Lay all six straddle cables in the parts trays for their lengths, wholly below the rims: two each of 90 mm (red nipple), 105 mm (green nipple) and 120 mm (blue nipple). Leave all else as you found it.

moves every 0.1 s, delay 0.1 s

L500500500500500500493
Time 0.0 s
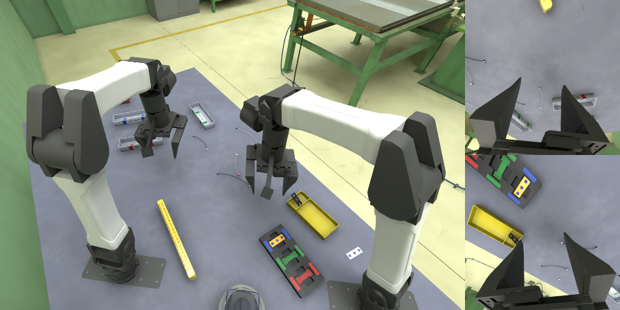C549 R524642336500600498401500510075 L449641368501600499401501513075

R506497496500501499500 L499502508502496501500
R516492491500502499500 L498504520505491502485
R528486482501503498500 L498508534508484503500
R540478473502504498500 L498513548511477504486
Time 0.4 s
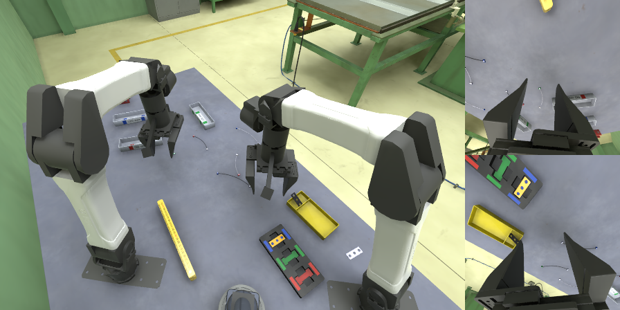C549 R526642335501600496401502511075 L449641369500600500400500509053

R547473468504505499500 L497518560514472504500
R549472465505505500500 L497521565516469504491
R546480465504505499500 L497527561516467503500
R541490467 L497534553516466503500
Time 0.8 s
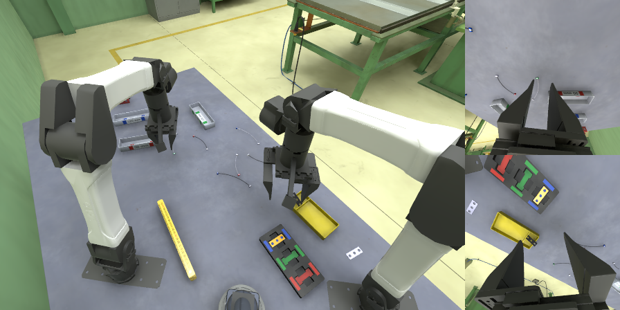C549 R537634326499600501401499515075 L449646382496600509401497487030

R533498473500503497500 L497539543515467503500
R525501480499503497500 L496542533513469503500
R518502488 L496541519509474502500
R512501493 L495536507505481502500
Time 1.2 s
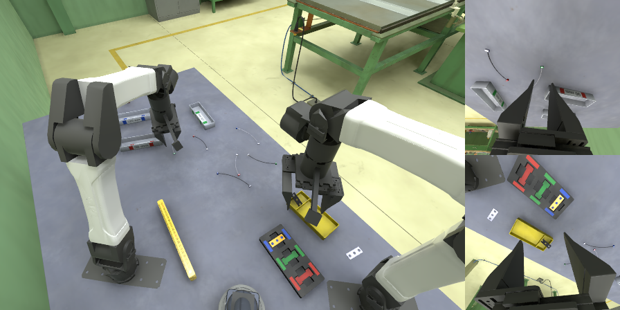C549 R544634319501600500401501517075 L449655391491598518407499463030

L496526503
L496517502
L497510503502494501500
hold
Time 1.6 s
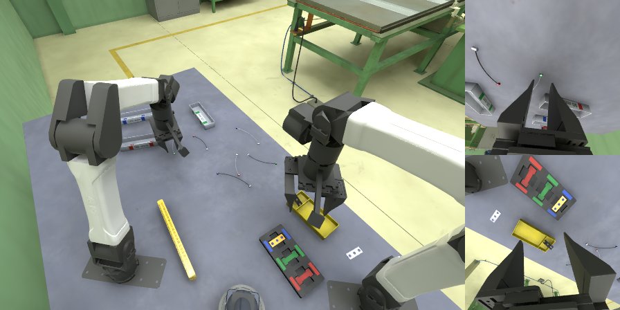C549 R545634319501600500402501518075 L449660391489598519411499455030

L497505503
L497510503
L496518504501498501500
L496524503
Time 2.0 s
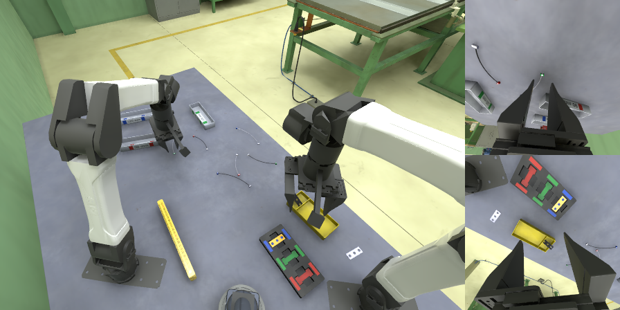C549 R545634319501600500402501518075 L449660392489597520411500454030

L496529501
L496529500
L496526501
L496521501
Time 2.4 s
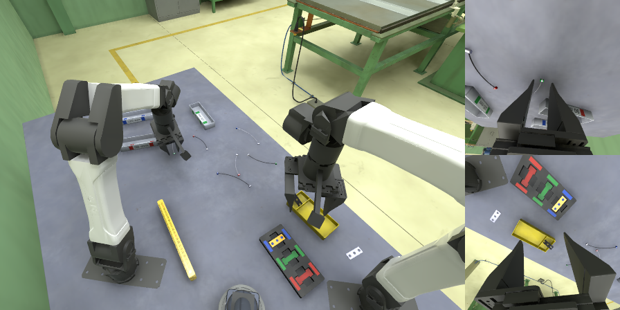C549 R545634319501600500402501518075 L449665391489597520411500454030

L496518500499499501500
hold
L495516499499499501470
hold
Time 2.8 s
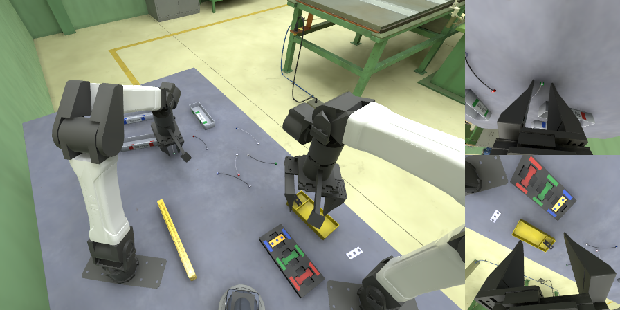C549 R545634319501600500402501518075 L449666392489597520411499454026

hold
hold
hold
hold
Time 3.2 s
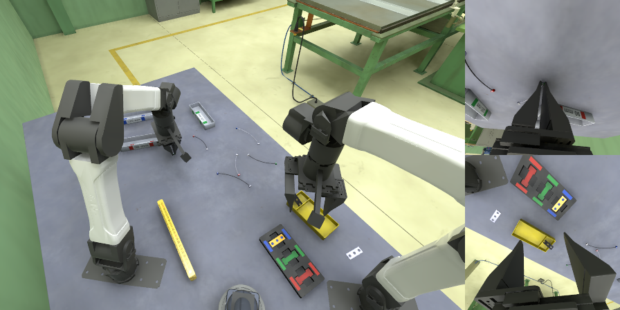C549 R545634319501600500402501518075 L448666392489597521411500454006

L497491498
L497467497500498500500
L499446498501496499500
L502427500503493497500
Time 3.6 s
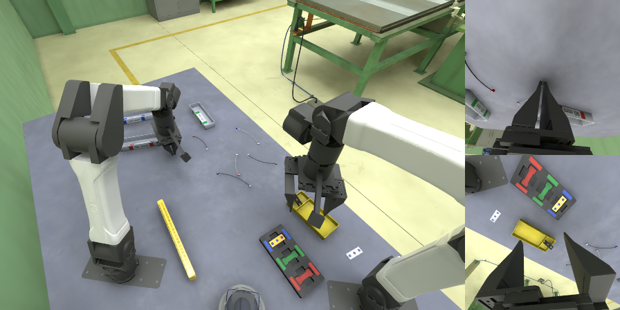C549 R545634319501600500402501518075 L448664391488598519411498454006

L511421510507488494500
L519428517510484492500
L529450529511481489500
L538472543512479487500
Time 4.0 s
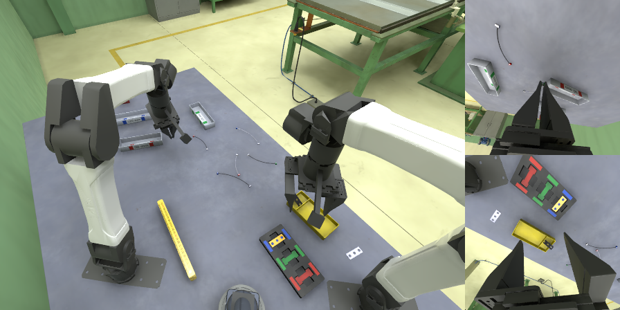C549 R545634319501600500402501518075 L451645397491596528416508446006

L547488555513478485500
L554501567514478484500
L557511575514479483500
L557514578514481483500
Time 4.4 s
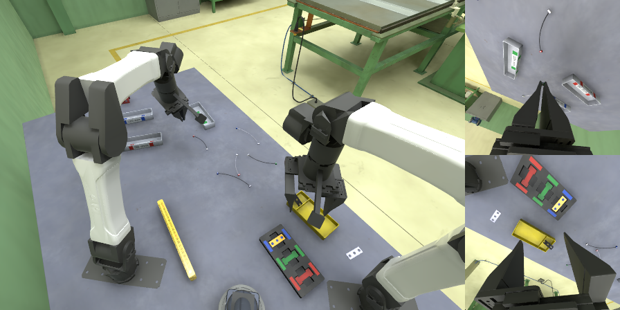C549 R545634319501600500402501518075 L463641412496593538428523434006

L552514573514484484500
L544515561512487486500
L531525537506491491500
L519533516500494495500
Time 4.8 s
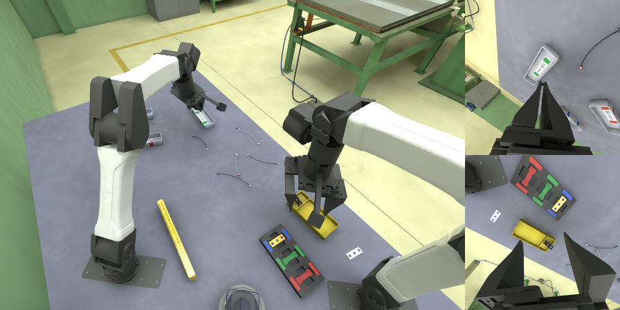C549 R545634319501600500402501518075 L475646428501589546440538429006

L511531504497496497500
L507524501
hold
hold
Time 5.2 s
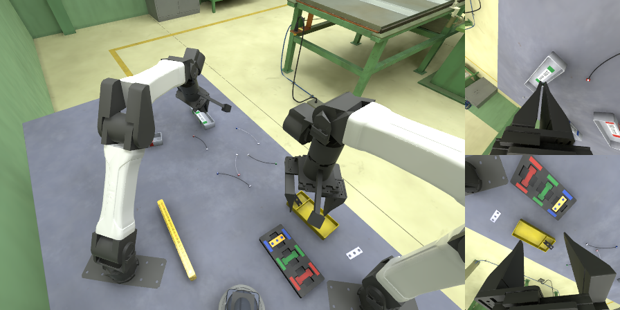C549 R545634319501600500402501518075 L476650429501589546443538427006

hold
hold
hold
hold
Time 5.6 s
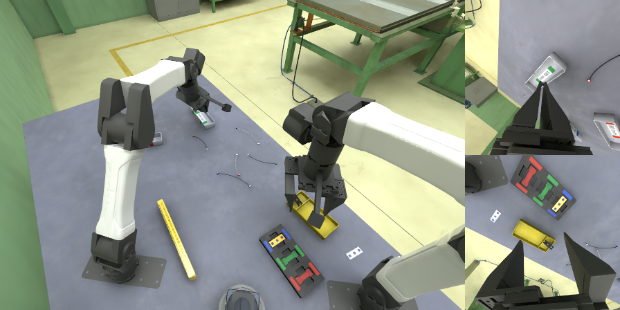C549 R545634319501600500402501518075 L476650430501589546443538427006

hold
hold
hold
hold
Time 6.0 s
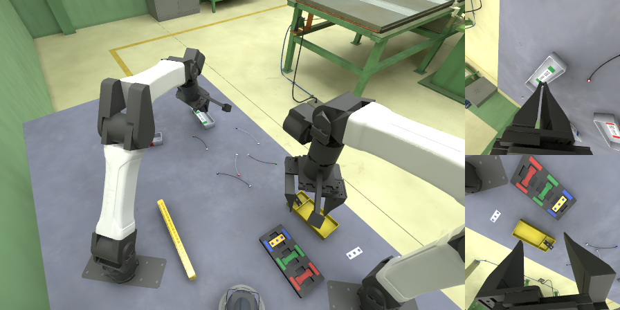C549 R545634319501600500402501518075 L476650430501589546443538427006

hold
hold
hold
hold
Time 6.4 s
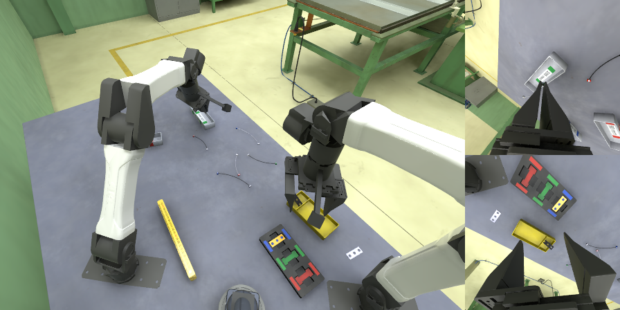C549 R545634319501600500402501518075 L476650430501589546443538427006

L504515504499500499500
L503516509499499499500
L503525507497499499500
L503533504494499500500
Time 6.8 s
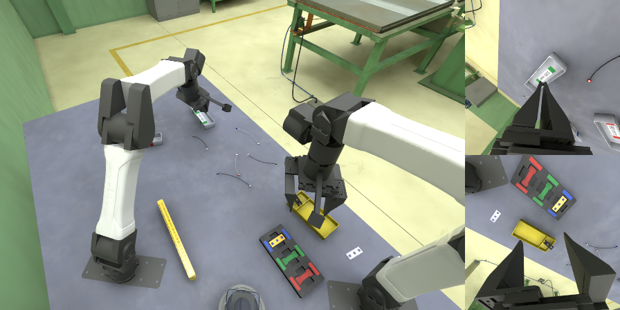C549 R545634319501600500402501518075 L476651430501589545443538427006

L504536501493500501500
L505534499493500501500
L505528498494500500500
L505523498494500500500
